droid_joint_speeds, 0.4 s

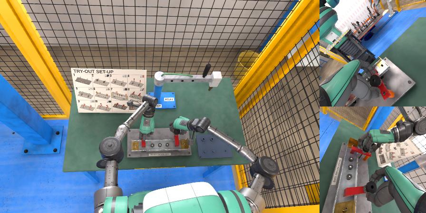R joints 60 50 -73 103 76 -50 -12, 469 -94 128, 1 -1 -100, 50 87 -1, 30, tips 15 25 124, 24 69 126, 6 69 125, -10 43 56, -22 42 51. L joints 75 9 -86 46 95 -112 -150, 470 97 119, 0 0 -100, 99 -16 0, 44, tips 15 -18 124, 24 -76 125, 6 -76 125, -10 -40 66, -22 -39 59. Torso joints 382. Base. Camera 35 126 1336, 44 -10 -89, -5 -100 8

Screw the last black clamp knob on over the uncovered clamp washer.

[0.01, -0.03, -0.01, -0.01, -0.01, -0.03, 0.02, 0.85, 0.000, 0.000, 0.000, 0.000, 0.000, 0.000, 0.000, 0.000, 0.000, 0.000, 0.000, 0.000, 0.000, 0.000, 0.000, 0.00, 0.01, 0.00, 0.01, 0.00, 0.00, 0.00, 0.55, 0.000, 0.000, 0.000, 0.000, 0.000, 0.000, 0.000, 0.000, 0.000, 0.000, 0.000, 0.000, 0.000, 0.000, 0.000, 0.000, 0.000, 0.000, 0.000]
